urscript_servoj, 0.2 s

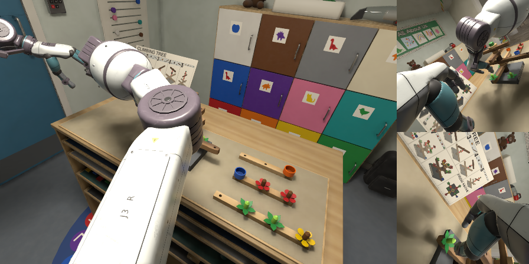R joints 139 -12 -93 59 -123 103 -122, 838 239 169, 0 -49 -87, 100 -4 2, 25, tips 21 26 154, 22 89 155, 9 55 89. L joints 131 83 -78 93 127 -55 -39, 746 489 243, 30 -29 -91, -66 62 -42, 74, tips 22 -11 153, 34 -105 155, 9 -105 155. Torso joints 270. Base. Camera 277 -255 572, 73 34 -59, 46 -88 7
servoj([2.4196, -0.2172, -1.6177, 1.0367, -2.1514, 1.8023, -2.1249]) # right
rq_move(201) # right
set_thumb([0.021, 0.026, 0.154]) # right
set_index([0.022, 0.089, 0.155]) # right
set_middle([0.009, 0.055, 0.089]) # right
servoj([2.2893, 1.4463, -1.3634, 1.6286, 2.2173, -0.9523, -0.6847]) # left
rq_move(97) # left
set_thumb([0.022, -0.011, 0.153]) # left
set_index([0.034, -0.105, 0.155]) # left
set_middle([0.009, -0.105, 0.155]) # left
set_torso([0.270])
set_base([0.000, 0.000, 0.0000])

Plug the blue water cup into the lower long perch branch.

servoj([2.4544, -0.1518, -1.5874, 1.0619, -2.1314, 1.7903, -2.1448]) # right
rq_move(185) # right
set_thumb([0.021, 0.022, 0.154]) # right
set_index([0.021, 0.094, 0.155]) # right
set_middle([0.009, 0.054, 0.092]) # right
servoj([2.2900, 1.4449, -1.3634, 1.6299, 2.2145, -0.9517, -0.6815]) # left
set_thumb([0.021, -0.011, 0.153]) # left
set_base([0.000, 0.000, -0.0003])
